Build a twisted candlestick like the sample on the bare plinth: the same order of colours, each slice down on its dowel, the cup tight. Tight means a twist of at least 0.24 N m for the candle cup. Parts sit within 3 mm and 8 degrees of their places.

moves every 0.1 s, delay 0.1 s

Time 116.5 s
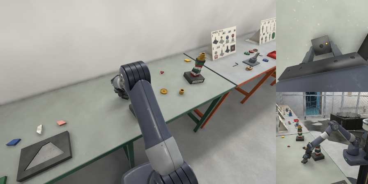C544 R478673412512593534594500466054e498564334

R501499499500500500490
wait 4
R500499499
hold
hold
hold
R501491499
R501482499
R502467498
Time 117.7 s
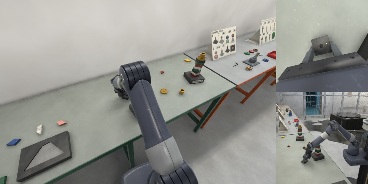C544 R477672412513593534594500466054e498563333

R503455497500498500500
R506446494500496500500
R509443491500494500500
R512443487500492500500
R515444483500489500500
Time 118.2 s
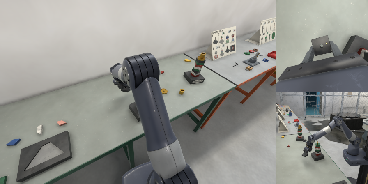C544 R480648410510593534596500471054e504550323

R519448478499486500500
R523452475498484500500
R526456472499481500500
R528460469499479500500
R530467466500478500500
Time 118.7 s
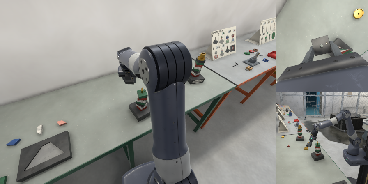C544 R491619396499594535600500503054e520532299

R531473465501478500500
R530481467501479500500
R526488471501481500500
R518497480500486500500
R511502488500492500500
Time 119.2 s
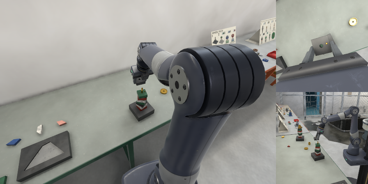C544 R505608381486593534593500538054e528527282

R506503495500496500500
hold
hold
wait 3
R500500500
hold
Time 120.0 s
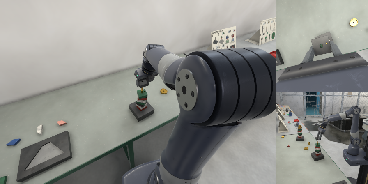C544 R507609378483593533589500545054e529526280

hold
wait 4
R501504500500500502500
R501508500501500503500
R501513500501499503500
R501516499
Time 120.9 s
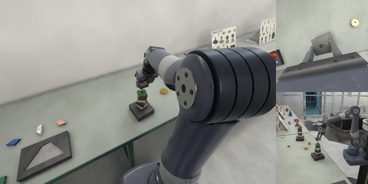C544 R508613378480592533589503546054e529527281

R501516499
R501513499
R501511499
R501510499
R501509500
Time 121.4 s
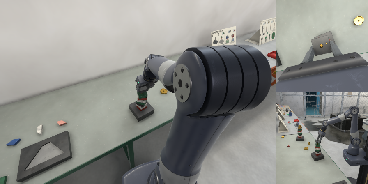C544 R508620378480592533589503546054e529527284

R501508500
hold
hold
R502499500
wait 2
R501501500499501498500
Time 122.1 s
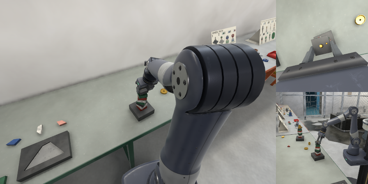C544 R508623378479592533589503546054e528527285

R500504500499501497500
R500506500499500497500
R500507500
R500506500500500499500
R500505500
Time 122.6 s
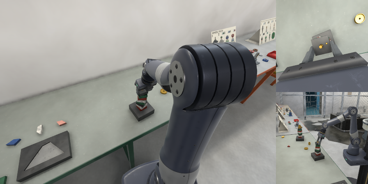C544 R508626378483593532589500545054e528528287

hold
hold
R501500500500500500518
hold
hold
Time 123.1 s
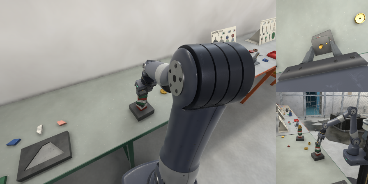C544 R508627378484593532589500545063e527528288

R500499499
R500499499
hold
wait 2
R502493498
R504484495500500500507
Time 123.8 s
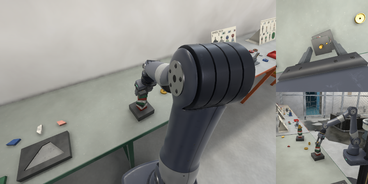C544 R508626378484593532589500545072e527528288

R508473493500501500500
R514468495500504500500
R527473507499511500500
R539484522499518499500
R544499532499521499500
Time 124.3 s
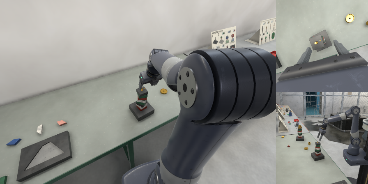C544 R519612380489594534595500531079e530527282

R541512535499520500500
R539523537499519500500
R536528537500518500500
R533533537501517500500
R529537535501515499500
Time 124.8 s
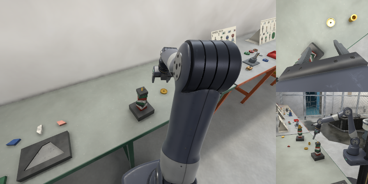C544 R539624400501594534600501496079e533533304

R526542533501512499500
R523545532501511499500
R520547530501509500500
R516549528501507500500
R512546523501504499500
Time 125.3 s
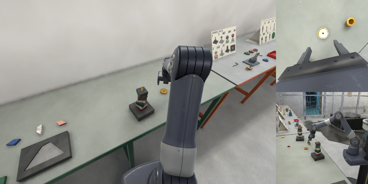C544 R551649417508594533597500477079e538548326

R507540517501502499500
R504529511501501500500
R502517506
R501507502
hold
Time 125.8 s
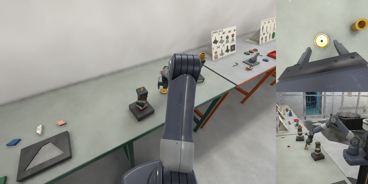C544 R554662422509594534597500475079e539557335

hold
hold
hold
hold
R499499499
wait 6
R501505501
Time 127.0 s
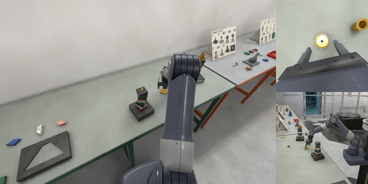C544 R554662423509594534597500475079e539557335

R501512503
R502518505
R502519506
R502517505
R502512504500500500460
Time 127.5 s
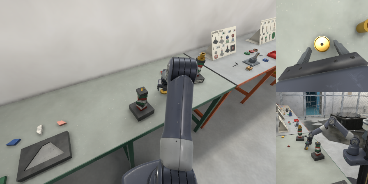C544 R554671426509594534597500475079e540563340

R501507501500500500460
R500502500500500500460
R500500499500500500460
R500499499500500500460
R500499499501500500490
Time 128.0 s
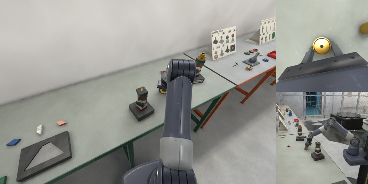C544 R555673426509594533597500475058e540565341

R500499499501500500490
R500499499500500500490
hold
hold
R500493499
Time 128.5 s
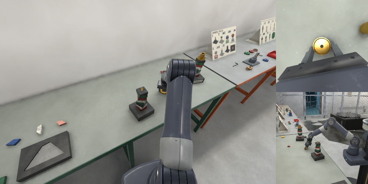C544 R555673426509594534597500475057e540565341

R500484499
R498470497
R495458494500499500500
R490451489500498500500
R485449483500498500500
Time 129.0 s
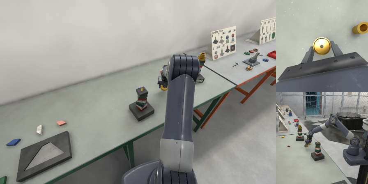C544 R552656424508594534597500477057e538555333

R479451478500497500500
R476453474500496500500
R473457471499496500500
R471460469499496501500
R469463468499495501500
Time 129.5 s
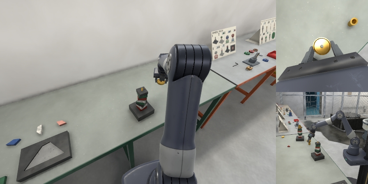C544 R541634412506594534598500482057e533542319

R468465467499494500500
R467468465500494500500
R465470463500495500500
R465472463500495500500
R465475464500494500500
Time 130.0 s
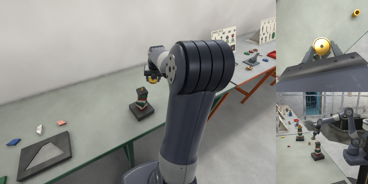C544 R521615391503594535600499493057e528529293

R468480467500494501500
R472486471500495501500
R480493479
R488499487500498500500
hold
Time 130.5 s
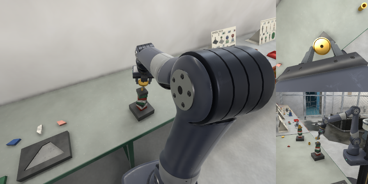C544 R508609378500594535600500501057e527527280

R499500499
hold
hold
hold
hold
hold
R501500500
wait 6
R501503500
R501507500499500500500
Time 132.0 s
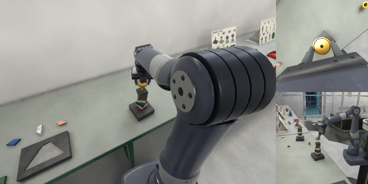C544 R507610378500594535600500501057e527527280

R500511500
R500513500
R501512499
R501510499
R501508499
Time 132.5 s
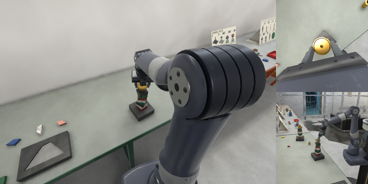C544 R507616378500594534600500501057e526527283

R500506500
R500503500
hold
R501499499
hold
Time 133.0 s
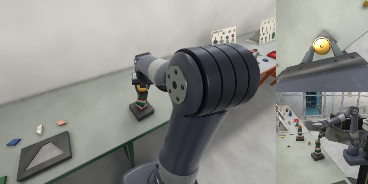C544 R507619378500594534600500501057e526527284

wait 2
R500503500
R500506500
R501508499
R501507499
hold
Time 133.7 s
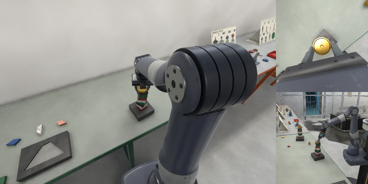C544 R507621378500594534600500501057e526528285

hold
R500501500500500500518
R500500500
hold
hold
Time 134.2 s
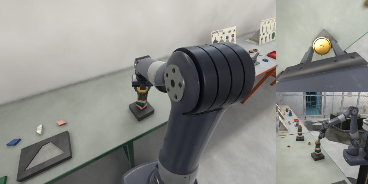C544 R507622378500594534600500501067e526528286

hold
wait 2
R501493497
R502486495500500500485
R506477497500499500500
R512474504499497500500
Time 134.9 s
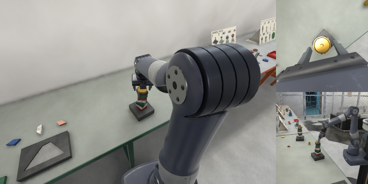C544 R508618377500594534600500501067e527527282

R524484519498494500500
R534497534498492500500
R538507540498491500500
R539512540499490500500
R539515538500490500500
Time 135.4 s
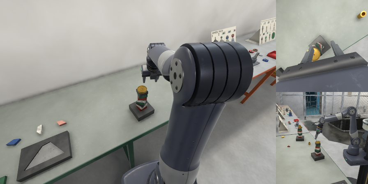C544 R523614391495595531599500515060e530530296

R539518536501490500500
R540520534501489499500
R541522531500489499500
R541524528498489499500
R542526526496489498500
